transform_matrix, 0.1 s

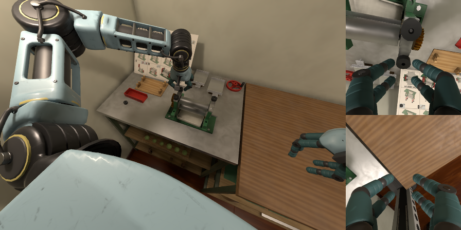R 370 -265 215, 0 0 -100, -51 -86 0, 32, tips 19 -24 131, 19 24 131, -19 24 131, -19 -25 131. L 513 205 179, 31 9 -95, -28 96 0, 30, tips 18 23 131, 19 -23 131, -19 -23 131, -19 23 131. Base. Head 29 56. Camera 116 34 560, 49 27 -83, 48 -88 0
right matrix: 0.862 -0.507 0.004 0.370 -0.507 -0.862 -0.001 -0.265 0.004 -0.001 -1.000 0.215; gripper: 0.032; thumb: 0.019 -0.024 0.131; index: 0.019 0.024 0.131; middle: -0.019 0.024 0.131; ring: -0.019 -0.025 0.131
left matrix: -0.909 -0.276 0.312 0.513 -0.262 0.961 0.087 0.205 -0.324 -0.003 -0.946 0.179; gripper: 0.030; thumb: 0.018 0.023 0.131; index: 0.019 -0.023 0.131; middle: -0.019 -0.023 0.131; ring: -0.019 0.023 0.131
base: 0.000 0.000 0.000
head: 0.498 0.979

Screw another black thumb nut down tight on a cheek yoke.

right matrix: 0.862 -0.507 0.003 0.371 -0.507 -0.862 -0.001 -0.265 0.003 -0.001 -1.000 0.214; thumb: 0.019 -0.025 0.131; middle: -0.019 0.025 0.131
left matrix: -0.913 -0.263 0.313 0.513 -0.250 0.965 0.083 0.205 -0.323 -0.003 -0.946 0.178; gripper: 0.021; thumb: 0.019 0.019 0.131; index: 0.019 -0.017 0.131; middle: -0.019 -0.019 0.131; ring: -0.019 0.018 0.131
head: 0.497 0.979
